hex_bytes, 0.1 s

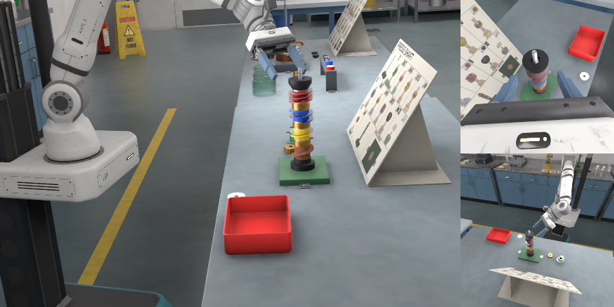R 116 353 1569, 36 64 -67, -88 0 -48, 74. Camera 1383, -2 33 94, 100 7 0

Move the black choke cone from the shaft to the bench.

8448028A8800800800549
